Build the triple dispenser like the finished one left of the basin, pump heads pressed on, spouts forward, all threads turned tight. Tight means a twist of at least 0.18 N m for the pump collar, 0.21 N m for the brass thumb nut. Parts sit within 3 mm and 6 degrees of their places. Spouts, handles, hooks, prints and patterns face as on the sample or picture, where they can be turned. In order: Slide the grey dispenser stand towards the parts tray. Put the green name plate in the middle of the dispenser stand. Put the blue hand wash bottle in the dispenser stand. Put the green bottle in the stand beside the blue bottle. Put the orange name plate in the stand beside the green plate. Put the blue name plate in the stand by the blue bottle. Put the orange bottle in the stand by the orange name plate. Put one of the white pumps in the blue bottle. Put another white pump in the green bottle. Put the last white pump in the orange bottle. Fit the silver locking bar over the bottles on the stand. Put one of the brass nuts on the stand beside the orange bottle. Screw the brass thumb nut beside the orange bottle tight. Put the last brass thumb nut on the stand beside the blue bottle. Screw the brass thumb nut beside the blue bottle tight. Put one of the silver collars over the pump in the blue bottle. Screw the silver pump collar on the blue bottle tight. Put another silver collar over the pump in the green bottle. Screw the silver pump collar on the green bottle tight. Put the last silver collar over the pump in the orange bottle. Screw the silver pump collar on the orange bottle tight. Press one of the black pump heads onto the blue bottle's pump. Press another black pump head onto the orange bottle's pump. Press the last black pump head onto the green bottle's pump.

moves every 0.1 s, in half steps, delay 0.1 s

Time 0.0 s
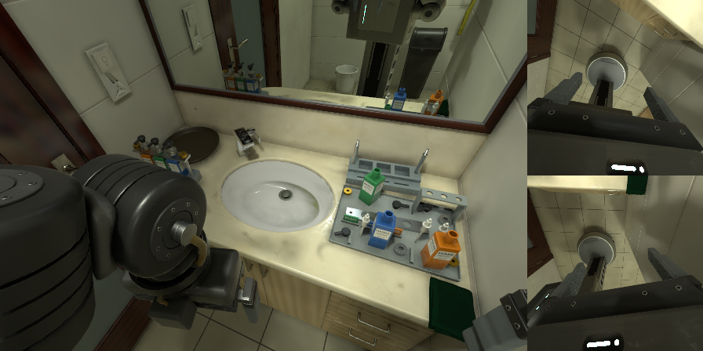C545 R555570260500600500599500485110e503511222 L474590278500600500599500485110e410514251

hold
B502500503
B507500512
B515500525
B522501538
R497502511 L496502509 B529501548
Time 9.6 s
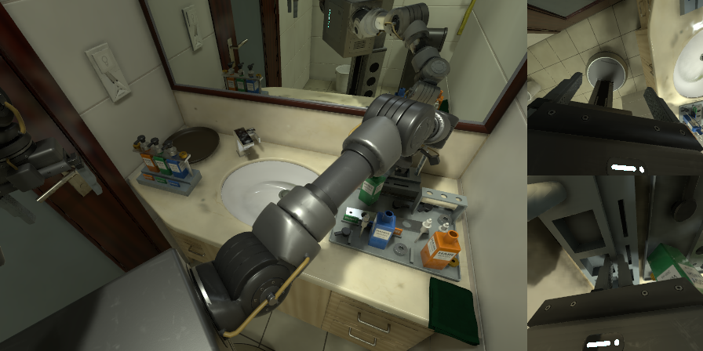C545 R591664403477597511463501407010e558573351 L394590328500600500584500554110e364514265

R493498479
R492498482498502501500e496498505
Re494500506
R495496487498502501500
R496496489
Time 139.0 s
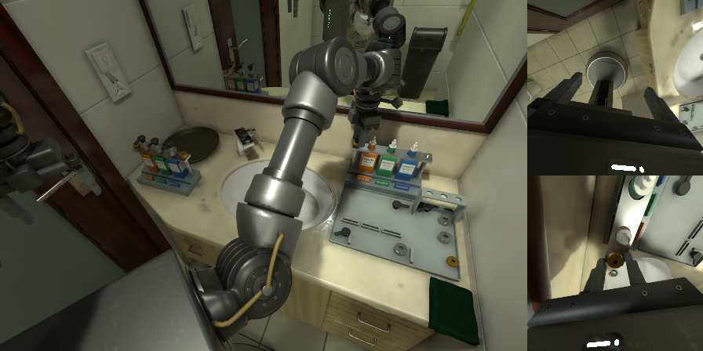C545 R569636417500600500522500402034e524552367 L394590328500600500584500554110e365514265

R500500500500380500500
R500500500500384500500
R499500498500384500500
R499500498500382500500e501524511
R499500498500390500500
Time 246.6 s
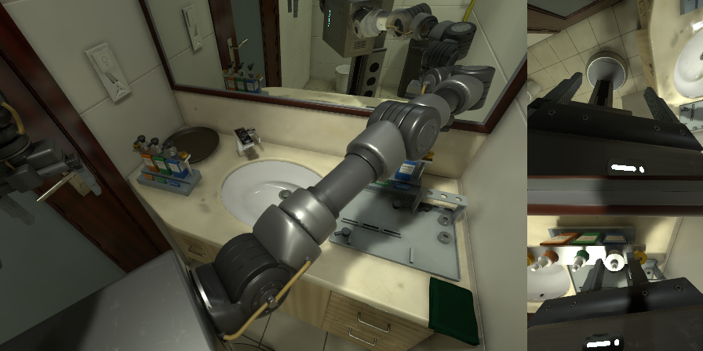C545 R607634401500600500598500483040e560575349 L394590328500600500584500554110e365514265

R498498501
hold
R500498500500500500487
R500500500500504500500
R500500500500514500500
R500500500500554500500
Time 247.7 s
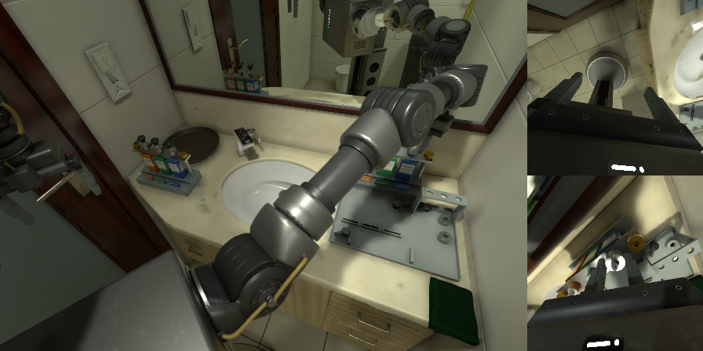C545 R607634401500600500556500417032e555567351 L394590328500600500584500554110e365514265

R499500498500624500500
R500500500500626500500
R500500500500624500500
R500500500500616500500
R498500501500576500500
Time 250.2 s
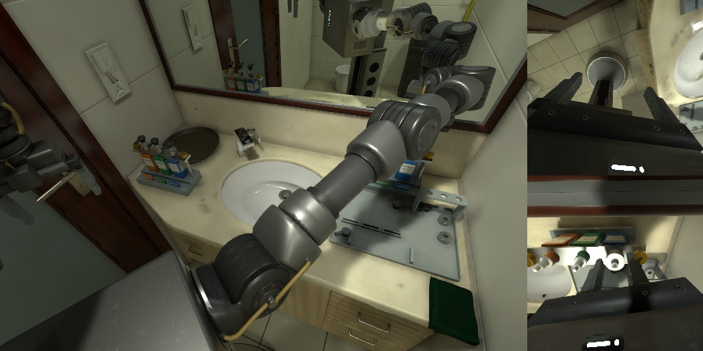C545 R607634401500600501598500482040e560575349 L394590328500600500584500554110e365515265

hold
hold
R499500498500506500487
R499500498500516500500
R498500501500554500500
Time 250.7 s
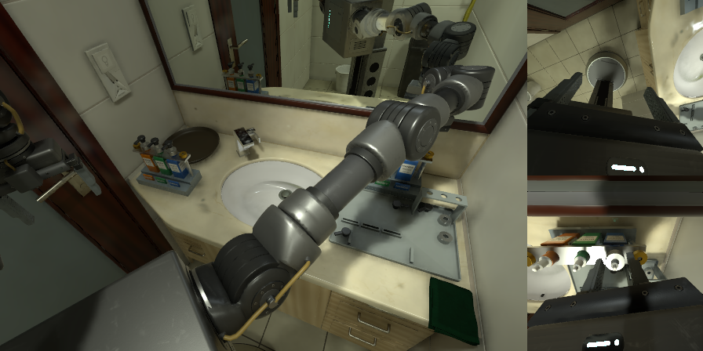C545 R607634401500600501598500481040e560575349 L394590328500600500584500554110e365515265

R498498501500596500500
R500498500500618500500
R500498500500626500500
R500500500500624500500
R500500500500624500500
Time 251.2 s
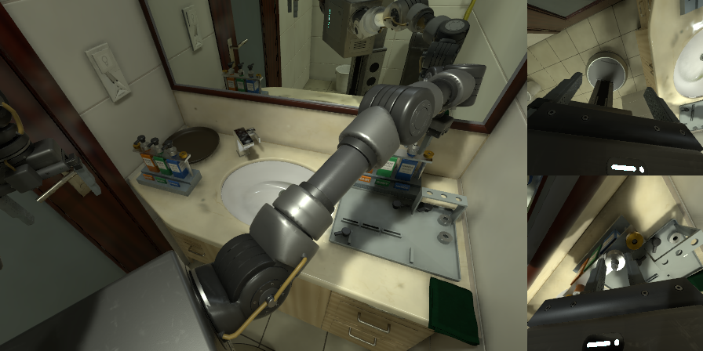C545 R607634401500600500547500412033e555567351 L394590328500600500584500554110e365515265

R499500498500624500500
R499500498500626500494
R499500498499624498500
R500500500499616498500
R500498500500576500500
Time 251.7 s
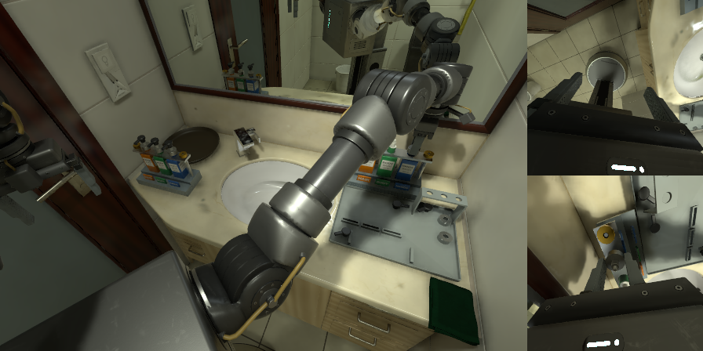C545 R607634401501600500443500418033e551560351 L394590328500600500584500554110e365515265

hold
R500498500500504500500
hold
hold
R499498498500496500510
R499498498500484500508
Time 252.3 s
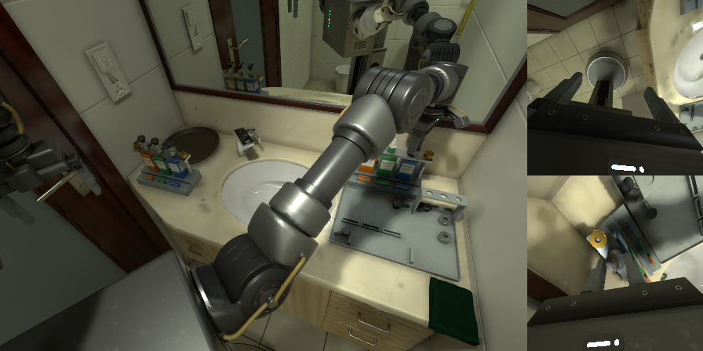C545 R607634401500600500426500433033e551559351 L394590328500600500584500554110e365515265

R500498500500446500500
R500498500500404500500
R500500500500382500500
R500500500500376500500e508516502
R499500498500374500500
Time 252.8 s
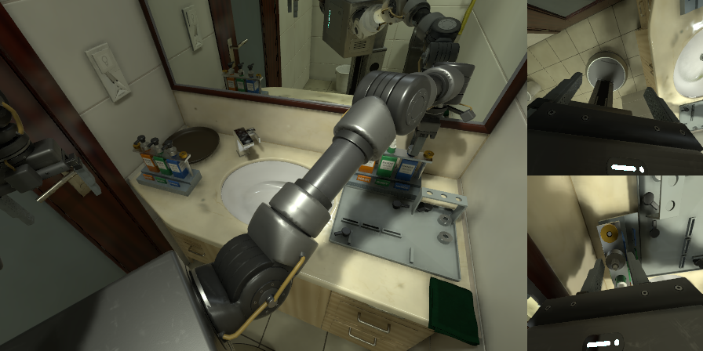C545 R607634401501600500474500404041e552561351 L394590328500600500584500554110e365515265

R499498498500374500500
R499500498498376501500
R500500500498378501500
R500500500500376500500
R500500500501384502500
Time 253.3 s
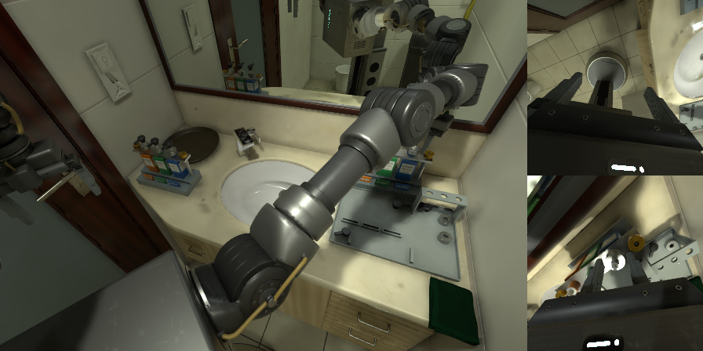C545 R607634401501600500574500433041e557569350 L394590328500600500584500554110e365515265

R499500498500424500500
R497500499500470500500
hold
hold
hold
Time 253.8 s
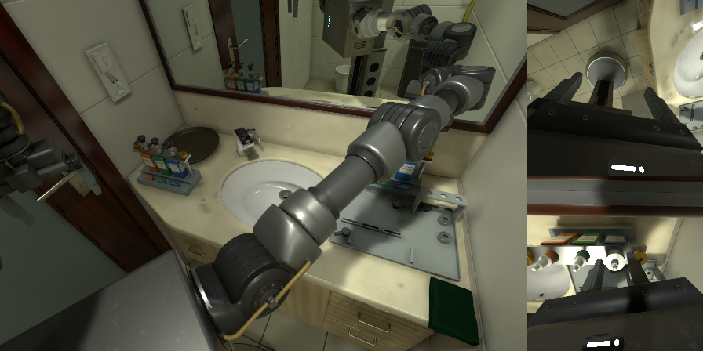C545 R607634401500600501598500483041e560576349 L394590328500600500584500554110e365515265

R502500499500504500485
R500500500500516500500
R500498500500554500500
R500498500500596500500
R499498498500620500500
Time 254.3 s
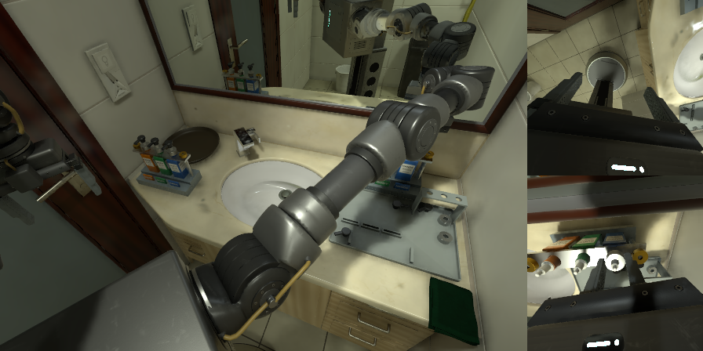C545 R607634401500600500595500467033e559574349 L394590328500600500584500554110e365515265

R499498498500626500500
R499498498500624500492
R500498500500626500500
R500498500500624500500
R500498500500622500500
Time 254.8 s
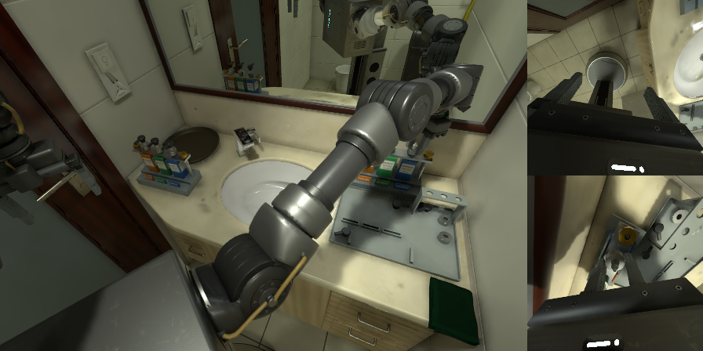C545 R607634401500600500515500401033e553564351 L394590328500600500584500554110e365514265

R499498498500624500500
R497498499500618500500
R497498499500578500500
hold
hold
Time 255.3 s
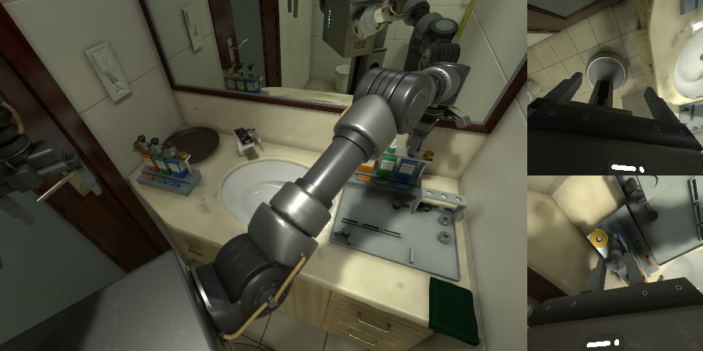C545 R607634401500600500427500431033e551560351 L394590328500600500584500554110e365514265

hold
R500498500500496500510
R500498500500486500508
R500498500500452500500
R499498498500416500500
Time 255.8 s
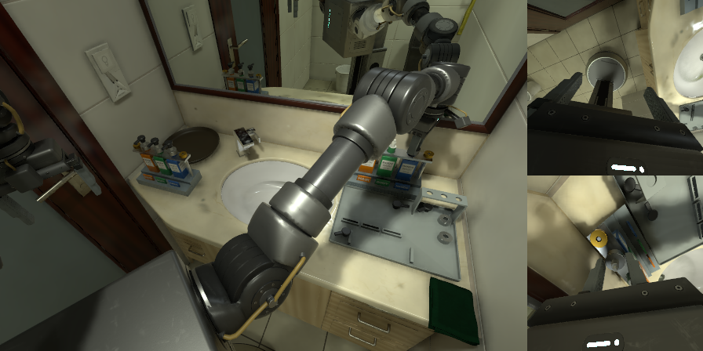C545 R607634401500600500431500428041e551560351 L394590328500600500584500554110e365515265

R499500498500394500500e503506501
R500500500500390500500
R500500500500390500500
R499500498500392500500
R499500498500392500500
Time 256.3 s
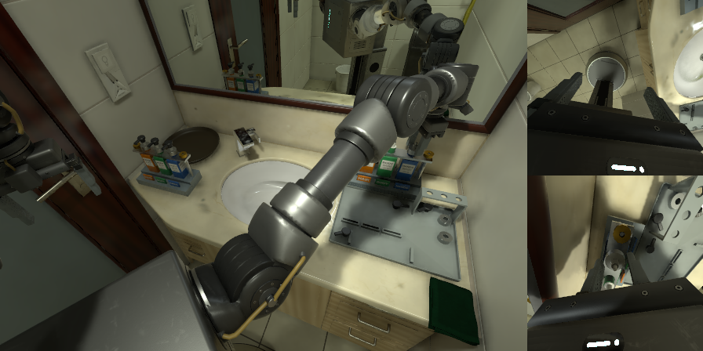C545 R607634401501600500516500401041e552562351 L394590328500600500584500554110e365515265

R499500498500398500500
R500500500500432500500
hold
hold
hold
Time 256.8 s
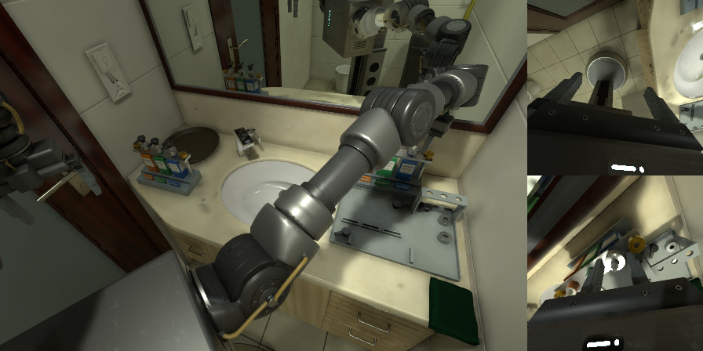C545 R607634401500600501568500426041e556568351 L394590328500600500584500554110e365515265

R499498498500504500485
R499498498500514500500
R500498500500544500500
R500498500500570500500
R499500498500556500500
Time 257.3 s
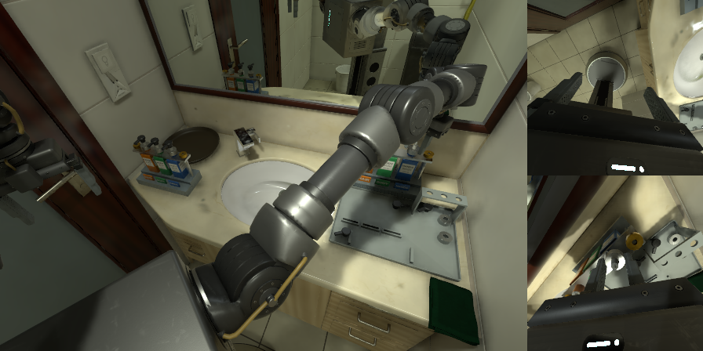C545 R607634401500600500552500414033e555567351 L394590328500600500584500554110e365515265

R499500498500526500492
hold
hold
R500498500500524500500
R500498500500546500500
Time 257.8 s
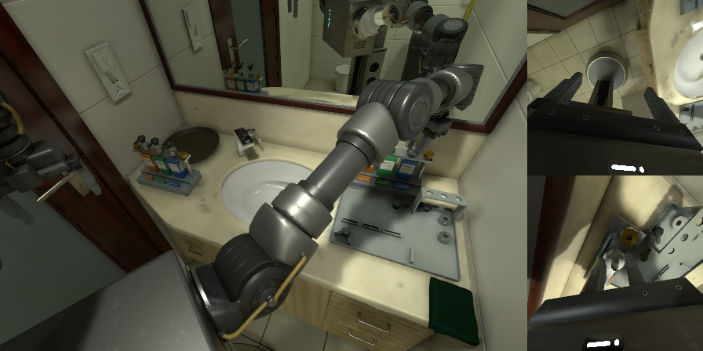C545 R607634401500600500534500406033e554565351 L394590328500600500584500554110e365515265

R500498500500538500500
R499498498500516500500
hold
hold
hold
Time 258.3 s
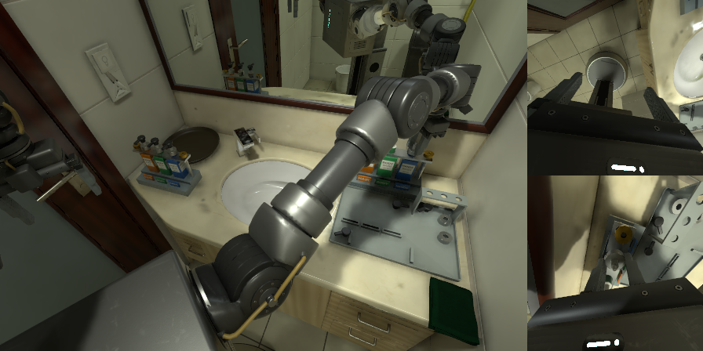C545 R607634401500600500513500401033e553563351 L394590328500600500584500554110e365515265

R500498500500526500500
R500498500500546500500
R500498500500538500500
hold
hold
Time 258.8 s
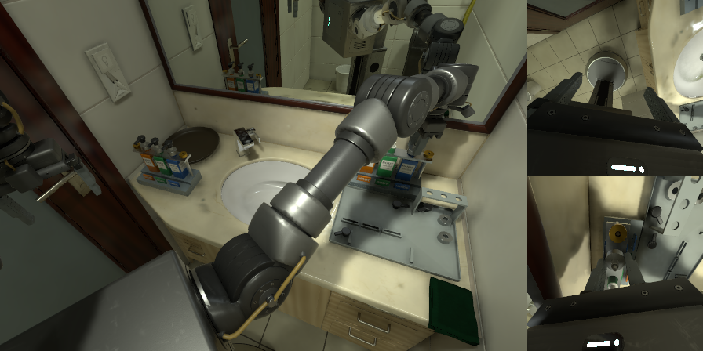C545 R607634401500600500492500400033e552562351 L394590328500600500584500554110e365515265

hold
R497498499500512500500
R497498499500520500500
R499498498500516500500
R500498500500508500500
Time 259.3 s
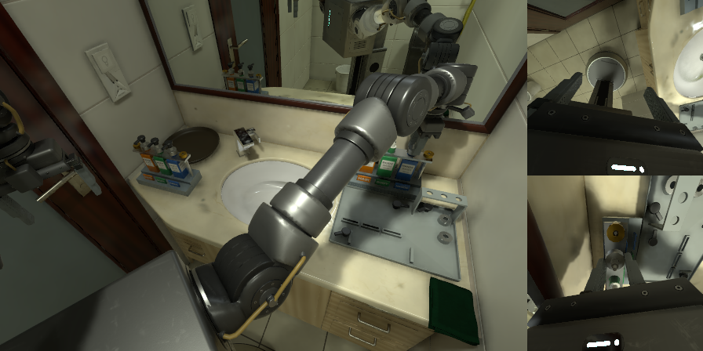C545 R607634401500600500484500401033e552562351 L394590328500600500584500554110e365515265

hold
hold
R500498500500502500513
hold
hold
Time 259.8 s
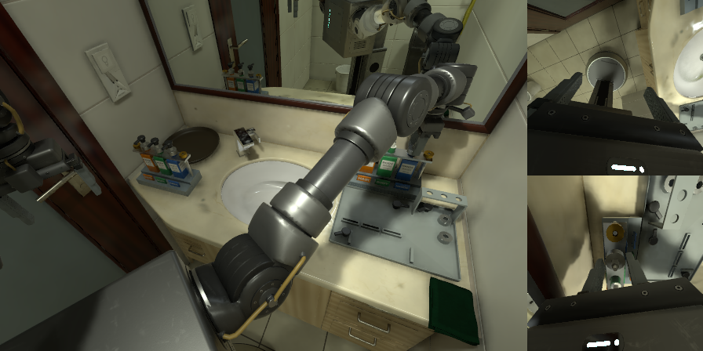C545 R607634401500600500482500402045e552562351 L394590328500600500584500554110e365515265

R499500498
R499498498
R499482498
R500462496501498497500
R503436480500494496500
R504426457499492494500
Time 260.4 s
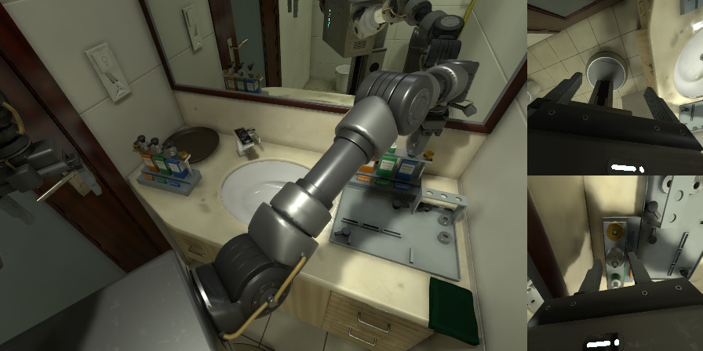C545 R607631401501600500482500402046e552560351 L394590328500600500584500554110e365515265

R506462424500488491500
R507510398501486490500
R510550385501486490500e456454504
R510564389500488491500e468482516
R510572389498488492500e479506528
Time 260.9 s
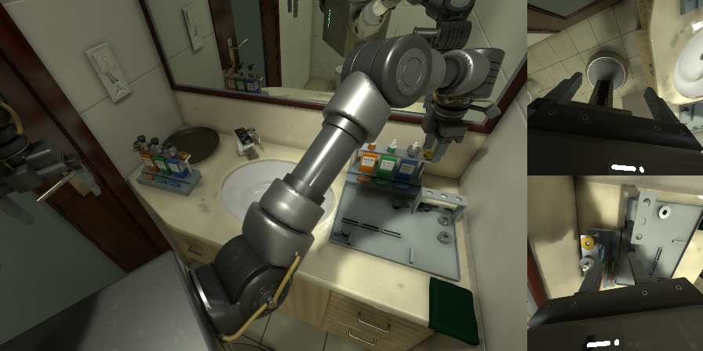C545 R608626381508600502493502400046e543545348 L394590328500600500584500554110e365515265

R510572389498490492500e492520527
R510572389498490492500
R508574390498490492500e513544523
R510576407498488492500e522554522
R512576431498488492500
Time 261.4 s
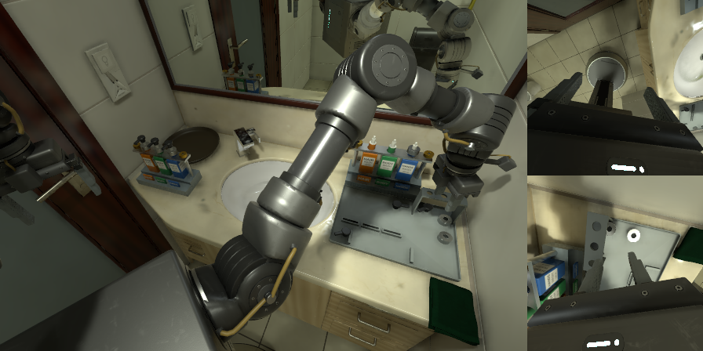C545 R611645354515599502503501400046e542550353 L394590328500600500584500554110e365515265

R514566460498492492500
R511550483499494494500
R506528494
R502514499
R501506502
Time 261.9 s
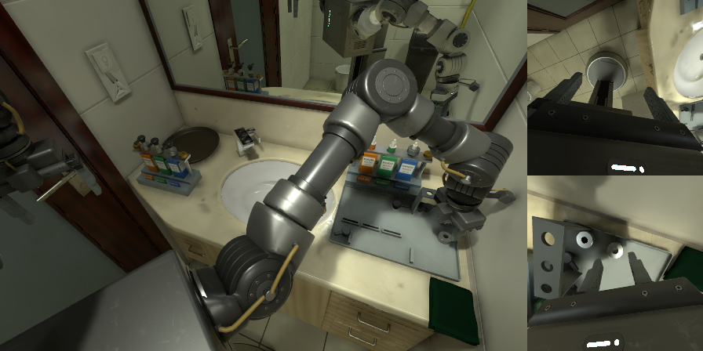C545 R614660344520598502510500400046e547560356 L394590328500600500584500554110e365514265

hold
R500502500
hold
hold
hold
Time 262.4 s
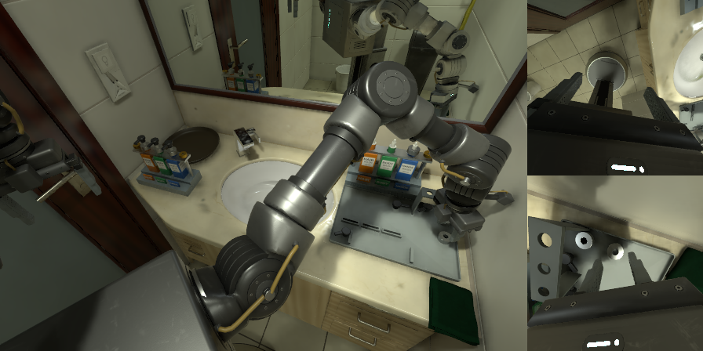C545 R614661344520598502510500400046e547561356 L394590328500600500584500554110e365514265

R502512499
R506526499
R509536500
R510538501
R507532501
R504522500
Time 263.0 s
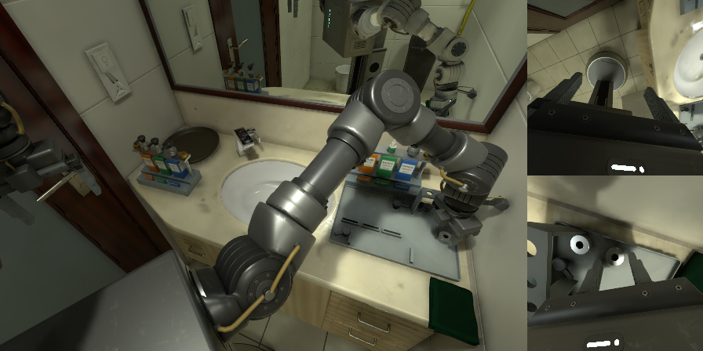C545 R616667344520598502510500400046e550565356 L394590328500600500584500554110e365514265

R502510499
hold
hold
R500498500500498500482
hold
hold
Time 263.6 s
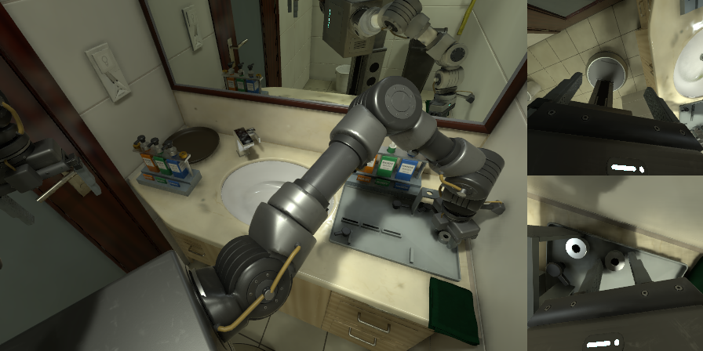C545 R616670344520598502510500401045e551567355 L394590328500600500584500554110e365514265

hold
R497498499
R497486499500500500494
R494470501
R489446504e478460501
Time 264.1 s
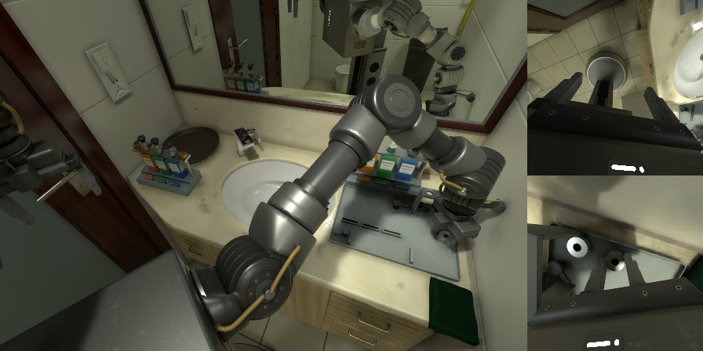C545 R616668344520598502511500401033e551567356 L394590328500600500584500554110e365514265

R481428511e465446503
R473408533
R467400555
R464406579
R463422598
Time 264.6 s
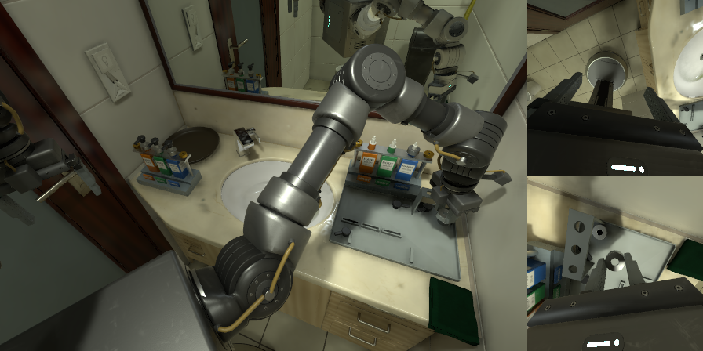C545 R610648352521598502511500401033e541554358 L394590328500600500584500554110e365514265

R464436609e443464513
R464440613e452470508
R464442613e462476505
R463440614502498499500e468482504
R463442614e480488502
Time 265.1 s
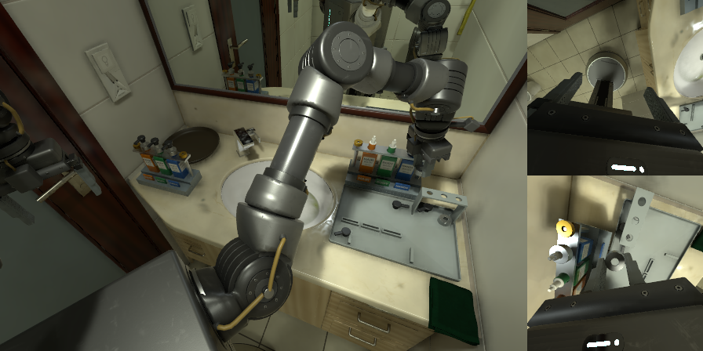C545 R601632380520598502511500401033e527545361 L394590328500600500584500554110e365514265

R464444613e491494500
R469452602e504500500
R477464582
R488490552
R497510527
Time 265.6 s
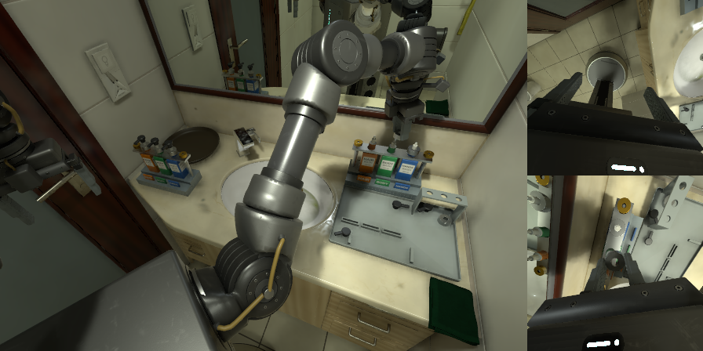C545 R593620405521598502511500401033e525544361 L394590328500600500584500554110e365514265

R500518509
R501514502
hold
R499504498
hold
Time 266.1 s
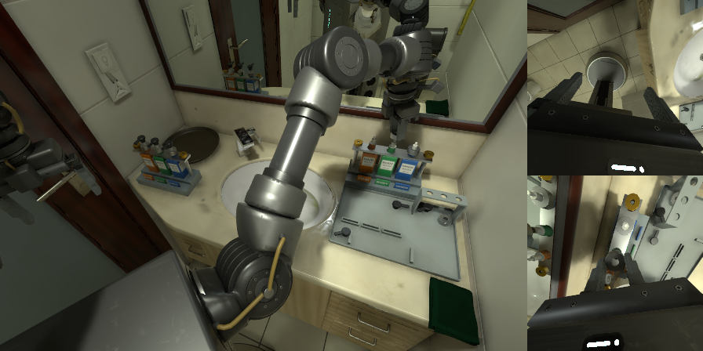C545 R593623407521598503511500401033e526547363 L394590328500600500584500554110e365514265

hold
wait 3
R500502500
R500506500
R500510500
R499512498
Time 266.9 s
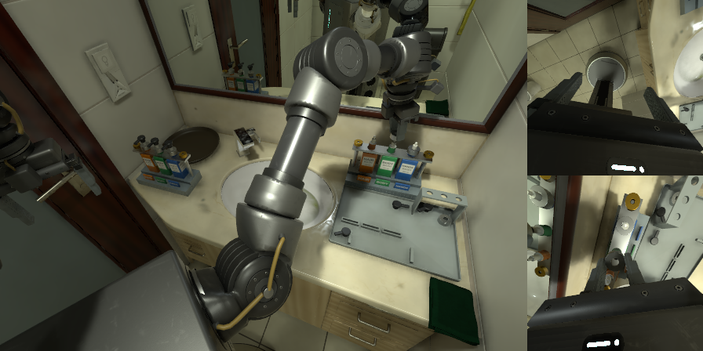C545 R593624407521598503511500401033e526547363 L394590328500600500584500554110e365514265

R499512498
R499510498
R500510500
R500512500
R500512500
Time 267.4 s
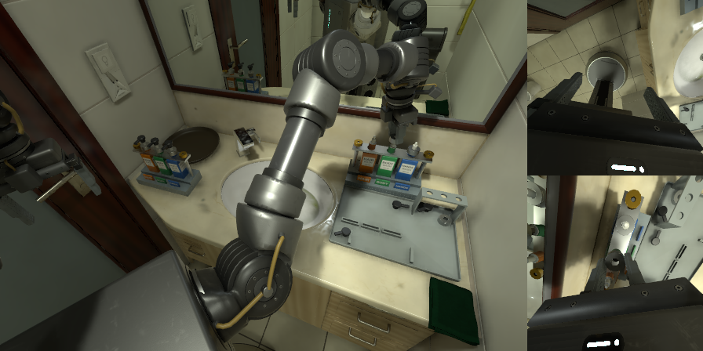C545 R593627407521598503511500401033e525549364 L394590328500600500584500554110e365514265

R499512498
R499512498
R499512498
R500510500
R502512499
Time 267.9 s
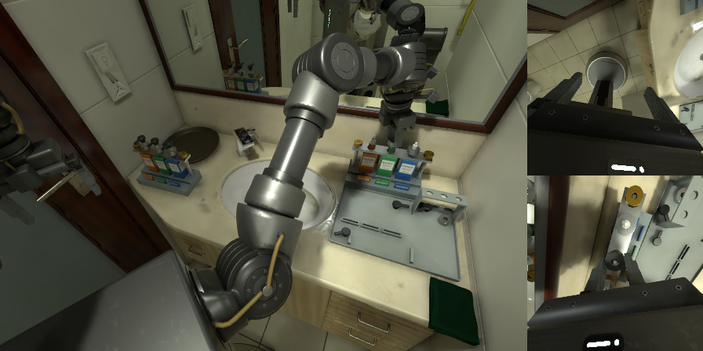C545 R593630407521598503511500401033e525550365 L394590328500600500584500554110e365514265

R502512499
R499512498
R498510501
hold
R499498498
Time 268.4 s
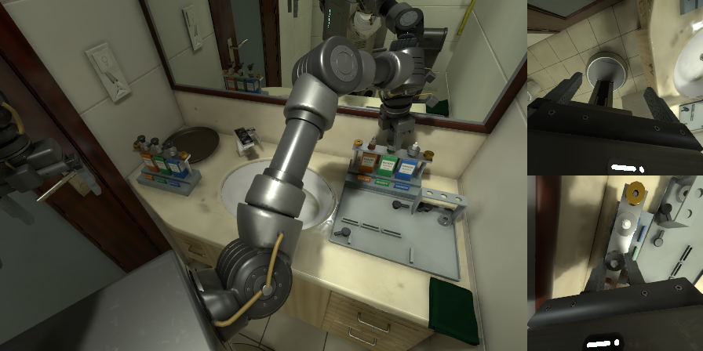C545 R593633407521598503511500401033e525552366 L394590328500600500584500554110e365514265

hold
R500500500
hold
hold
hold
R500500500500500500511
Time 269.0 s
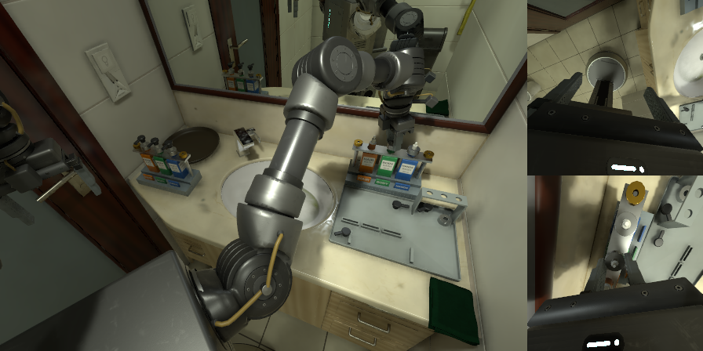C545 R593633407521598503511500401033e525552366 L394590328500600500584500554110e365514265

hold
hold
hold
R500498500
R492488498
R484472495
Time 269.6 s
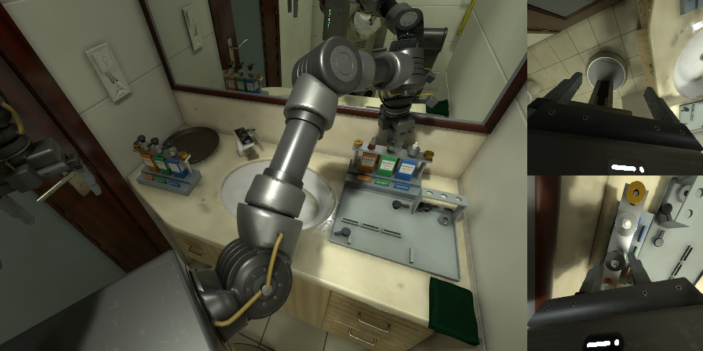C545 R593633407521598503511500401044e525552366 L394590328500600500584500554110e365514265

R474466489504522503500
R467470482510552506500
R460478474514578508500
R458480469516594509500
R458482469516602509500
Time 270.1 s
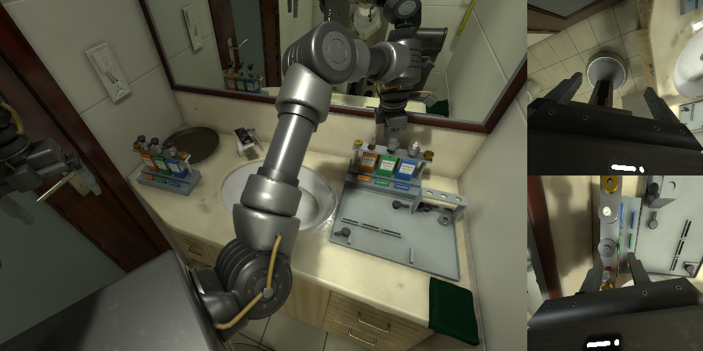C545 R586627403518598502481506402044e520544363 L394590328500600500584500554110e365514265

R458480470515606510500e494448456
R469480476513606511500
R481480483513606511500
R497482495510606510500
R509482504509606509500
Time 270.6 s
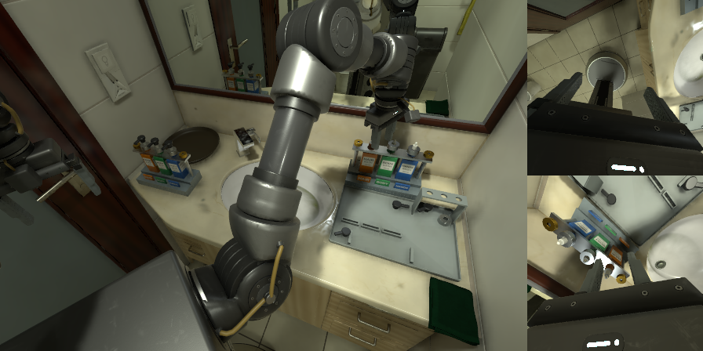C545 R578622397511599502410511457044e519532353 L394590328500600500584500554110e365514265

R522482515507606508500
R536482524507606508500
R542486527505606509500
R542494527502604508500
R540508526502596508500
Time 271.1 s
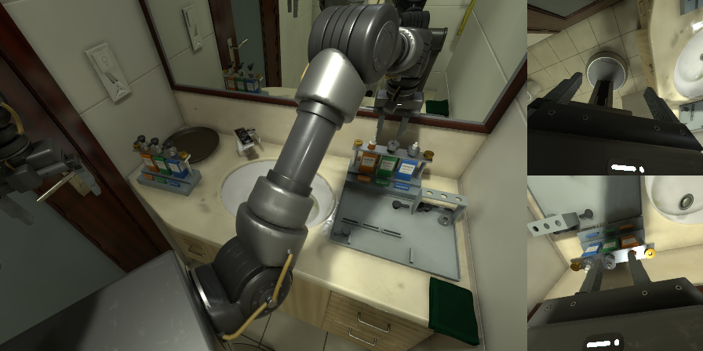C545 R584618401504600501412504548044e532535348 L394590328500600500584500554110e365514265

R538522527501586506500
R530548522499558503500
R521572513500526500500
R510570506
R503548501
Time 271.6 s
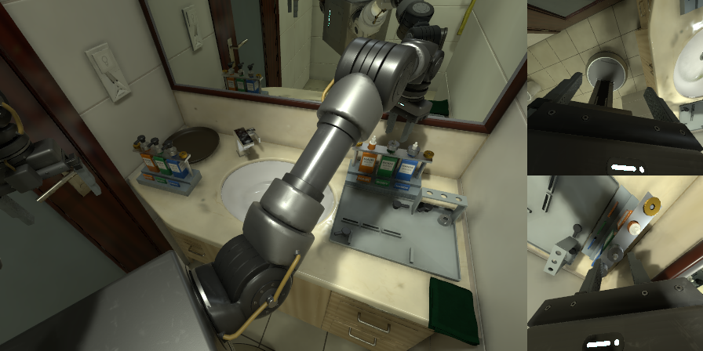C545 R593626407500600500455500589044e542549352 L394590328500600500584500554110e365514265

R497522499
R497510499
R500504500500500500500
R500502500
hold
